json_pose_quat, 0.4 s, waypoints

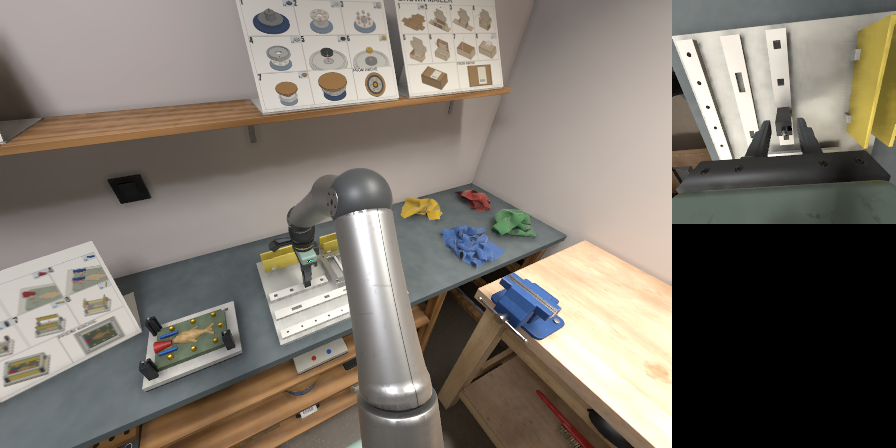R 603 -46 947, 0 0 -100, 100 0 0, 36. Base. Camera 11 114 1604, 73 -33 -60, -41 -91 0
{"arm": {"position": [0.603, -0.046, 0.947], "rotation": [0.001, 0.709, 0.706, 0.002], "gripper": 0.036}, "base": [0.000, 0.000, 0.000]}

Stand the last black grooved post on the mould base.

{"arm": {"position": [0.603, -0.046, 0.933], "rotation": [0.003, 0.708, 0.706, 0.001]}}
